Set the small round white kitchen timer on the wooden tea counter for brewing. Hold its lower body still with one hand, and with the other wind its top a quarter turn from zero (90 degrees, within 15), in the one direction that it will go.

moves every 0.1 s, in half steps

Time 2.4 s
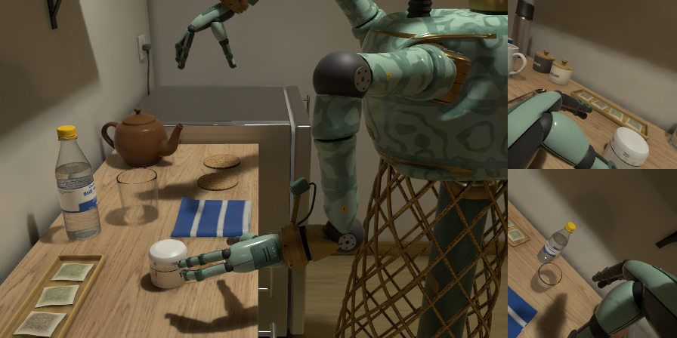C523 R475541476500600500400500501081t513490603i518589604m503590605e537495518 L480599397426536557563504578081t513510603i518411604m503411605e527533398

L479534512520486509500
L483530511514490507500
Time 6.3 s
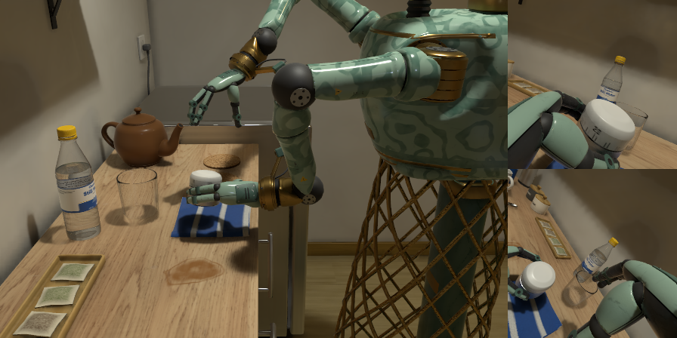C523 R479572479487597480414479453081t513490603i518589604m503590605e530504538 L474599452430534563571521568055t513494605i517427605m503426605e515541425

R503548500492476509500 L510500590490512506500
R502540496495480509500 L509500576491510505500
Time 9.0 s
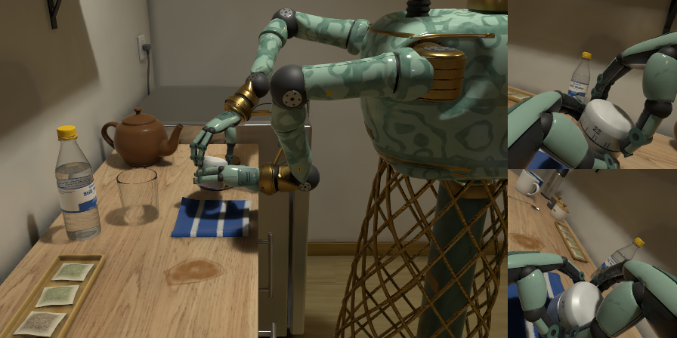C523 R477592474483595473425470441059t513503605i518576605m504574605e520529543 L476600472434537566575529559055t513494605i517427605m503426605e515544437

Rt500513500i500491500m500496500
Rt501527497i500483499m500493499
R503500500500504500500t502535493i499478497m500489498
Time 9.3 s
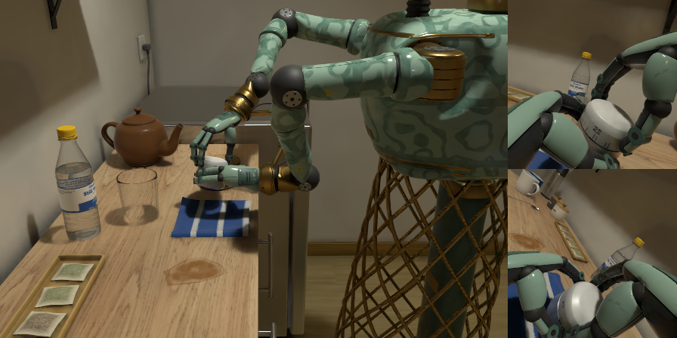C523 R477592474483595473425470441056t513505605i518574605m503574605e520529543 L476600472434537566575529559055t513494605i517427605m503426605e515544437

R503500500497518497500m500489498
R503500500494534492500t502534493i499477497m500487498 Lt502466493m501512498
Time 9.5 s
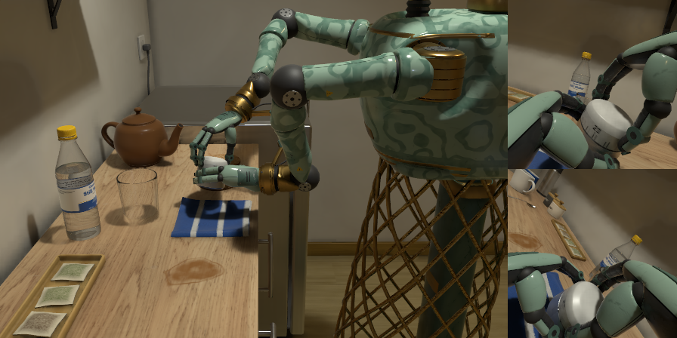C523 R477592474483595474421471446055t513506605i518573605m503574605e520529543 L475600472434537566575529559055t513494605i517427605m503426605e515544437

R503500500491552486500e493512482
R503500500489568481500m501487498
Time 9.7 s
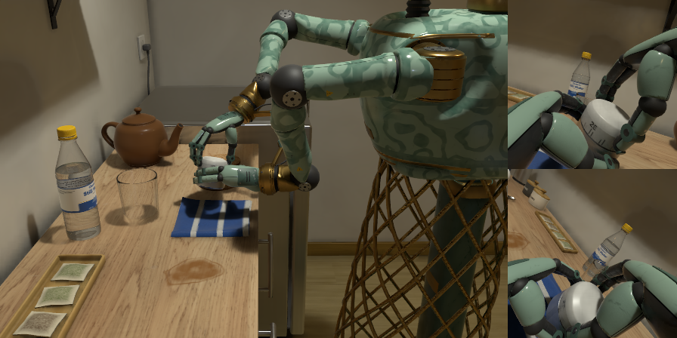C523 R477592474482595474411473463054t513506605i518573605m503573605e519530541 L475600472434537566575529559055t512494605i518427605m503426605e515544437

R503500500486578477500
R502500499485582479500
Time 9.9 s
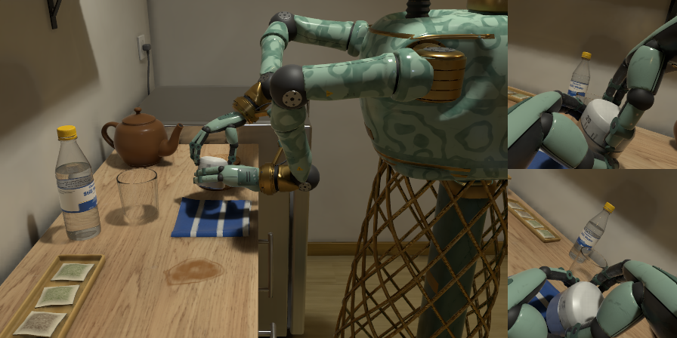C523 R477592474483595474402481493054t513506605i518573605m503573605e518531537 L476600472434537566575529559055t512494605i518427605m504426605e515544437

R503500500486584477500
R503498500486584477500e494520445
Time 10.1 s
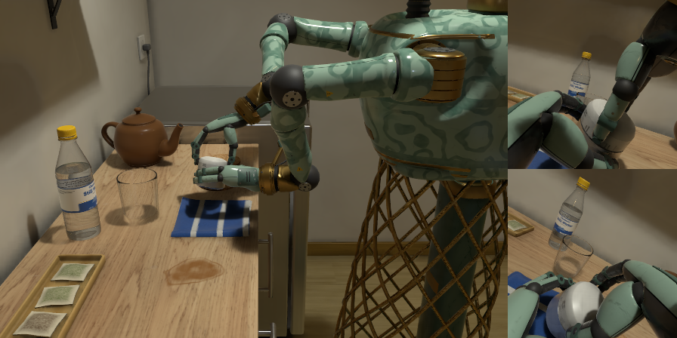C523 R476592474483595474404490526054t513506605i519573605m503573605e517531530 L475600472434537566575529559055t512494605i518427605m504426605e515544437

R503500500486580477500
R504500502488572479500
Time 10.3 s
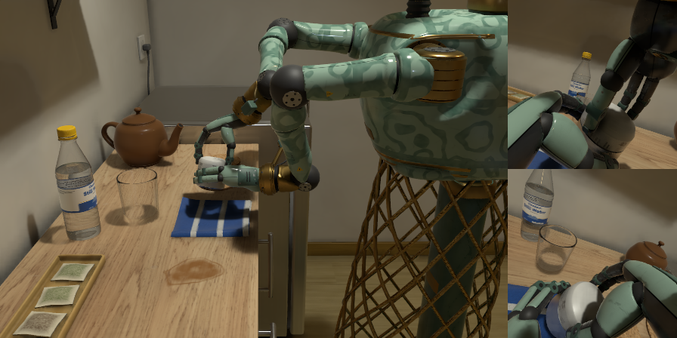C523 R476592474484595474416500555054t512506605i519573605m503573605e516534524 L476600472434537566575529559055t512494605i518427605m504426605e515544437

R504500502490556485500
R504500502492538491500
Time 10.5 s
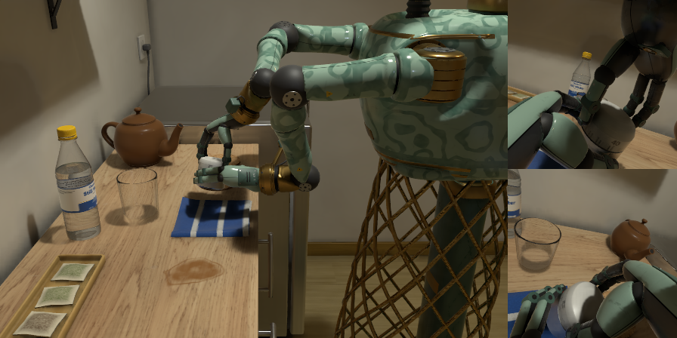C523 R477593474484595474431508572054t512506605i519573605m503573605e517535520 L476600472434537566575529559055t512494605i518427605m504426605e515544437

R504498502496520495500
hold
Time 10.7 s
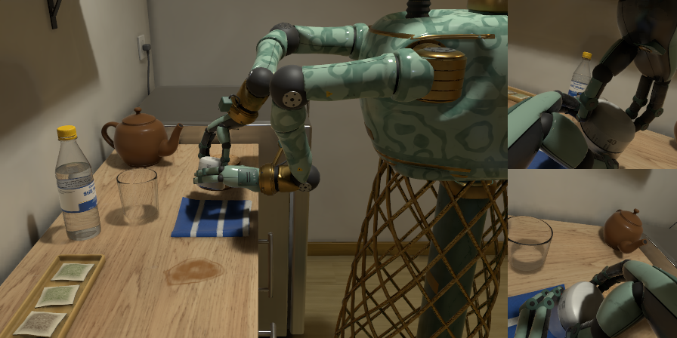C523 R477592474483595474438511578054t513506605i519573605m503573605e517535518 L476600472434537566575529559055t511494605i518427605m504426605e515544437

hold
Rt502526496i499483499m500490499 Lt505466493i499522497
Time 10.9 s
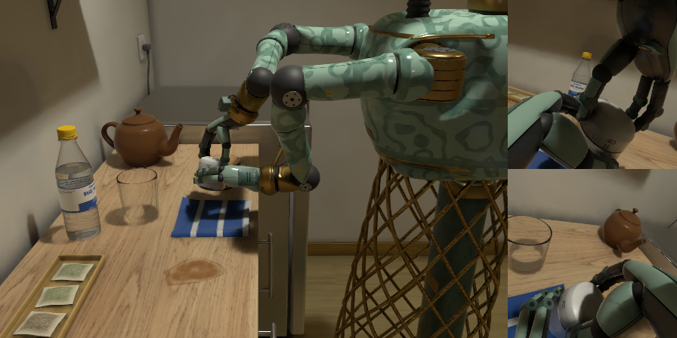C523 R477592474483595474438511578054t513506605i519573605m503573605e517535518 L476600472434537566575529559055t511494605i518427605m504426605e515544437

R503498503t501509500i499494500m500497500
Rt500499500i500501500m500501500
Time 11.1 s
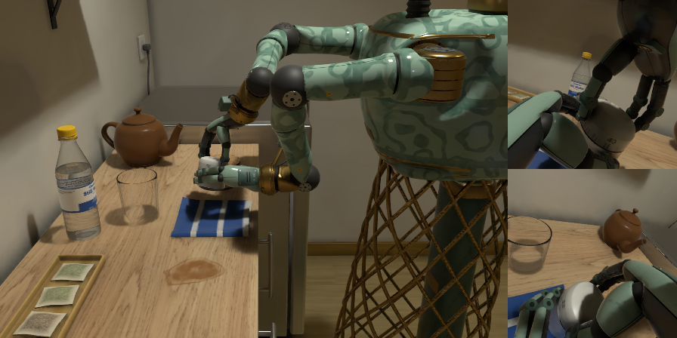C523 R477592474483595474438511578056t513505605i519574605m503574605e517535518 L476600472434537566575529559055t513495605i517427605m504426605e515544437

Rt500498500i500502500m500502500
R504498502t499497500i500503500m500503500
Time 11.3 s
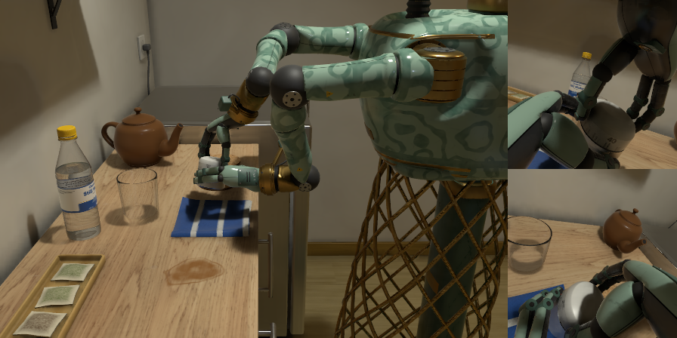C523 R477592474483595474438511578059t513504605i519576605m503575605e517535518 L476600472434537566575529559055t513495605i517427605m504426605e515544437

R504492505t500496500i500504500m500504500
R509474514t500488499i500512499m500511500
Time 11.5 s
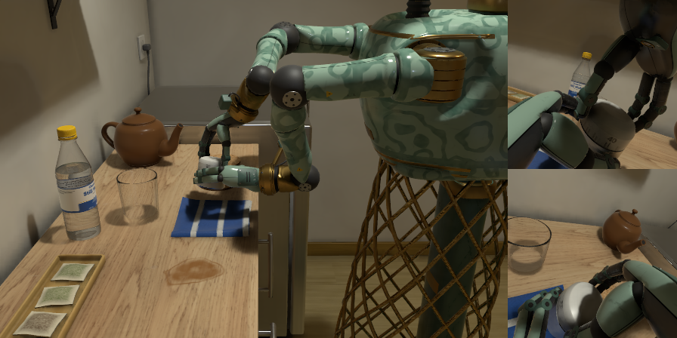C523 R477591475483595474438511578064t513501605i519578605m503578605e517535519 L475600472434537566575529559055t513494605i517427605m504426605e515544437

R514454523501498502500t500487498i499510499m500513500 L503498497
R517444533503492503500 L503498482502498499500
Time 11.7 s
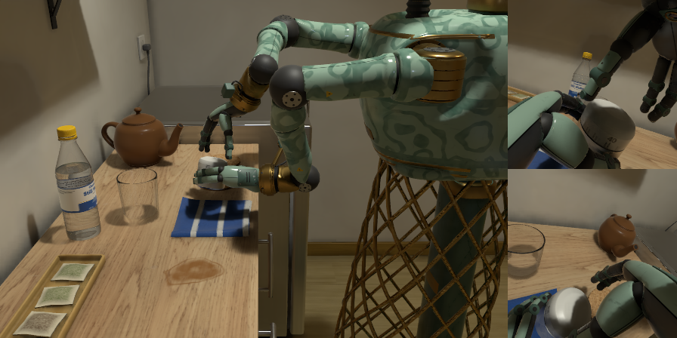C523 R478585477483595474436510577081t513492604i518586605m503587606e517531522 L475600471434537566575529559055t513495605i517427605m504426605e515544437

R519442541504484505500t500495499i499504499 L502498462506494498500
R519448541505474506500 L499496443509492498500
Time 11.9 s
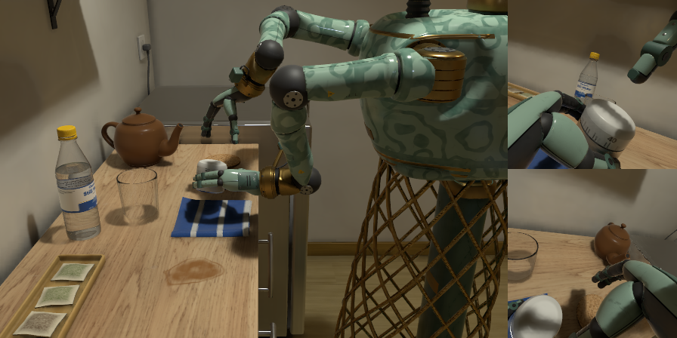C523 R480579482483595474430507572081t513489603i518588604m503590605e518527528 L475600466433535565574527562055t513494605i517427605m504426605e515544434

R516458541505470506500 L497496427510492497500
R514470538505472506500 L495498413512490495500e503488453
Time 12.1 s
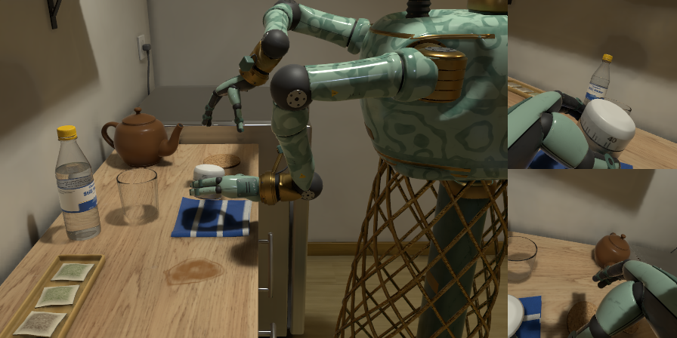C523 R481574487483595474422504563081t513489603i518589604m503590605e519523535 L475599457431534564572523565055t513494605i517427605m504426605e515543429

R514476533505476506500 L493498407512488495500
R511484525504484505500 L490498404513486494500
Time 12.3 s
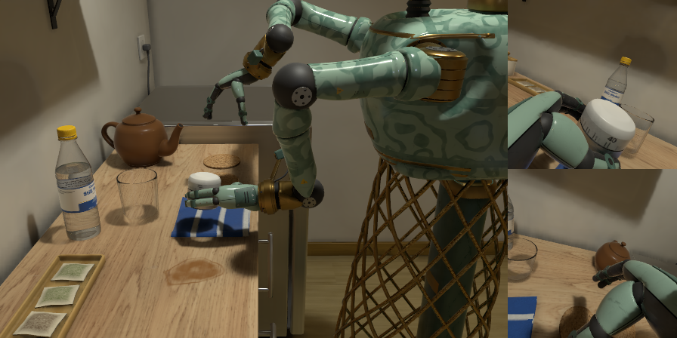C523 R483572490483595474417501556081t513489603i518590604m503590605e521521541 L473599446429532563570518569055t513494605i517427605m504426605e516541423

R508490516503490503500 L487500404513486494500
R505494509501494502500 L483502405513486494500
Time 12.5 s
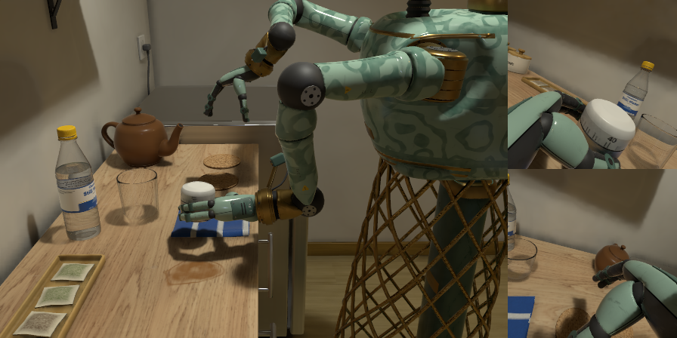C523 R483571491483595474415499553081t513489603i518590604m503590605e522521544 L471599435427530561566512574055t513494605i517427605m504426605e517540417

L479504406513486494500
L477508410512488495500
